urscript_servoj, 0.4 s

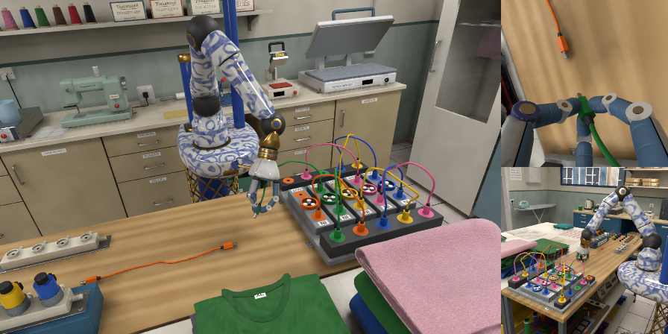R joints 7 35 34 120 -77 46 -42, 515 58 78, 36 -34 -87, -50 71 -49, 9, tips 0 -12 142, 12 6 143, -11 6 143. Torso joints 585. Base. Camera 1201 -126 612, -85 21 -48, 28 96 -7
servoj([0.1154, 0.6053, 0.5870, 2.0979, -1.3456, 0.8065, -0.7351])
rq_move(238)
set_thumb([0.000, -0.012, 0.142])
set_index([0.012, 0.006, 0.143])
set_middle([-0.011, 0.006, 0.143])
set_torso([0.585])
set_base([0.000, 0.000, 0.0000])

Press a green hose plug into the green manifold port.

servoj([0.3378, 0.6268, 0.7754, 1.9182, -0.8241, 0.8887, -0.9560])
rq_move(210)
set_thumb([0.000, 0.011, 0.126])
set_index([-0.021, -0.012, 0.113])
set_middle([0.023, -0.011, 0.112])
set_base([0.000, 0.000, 0.0001])
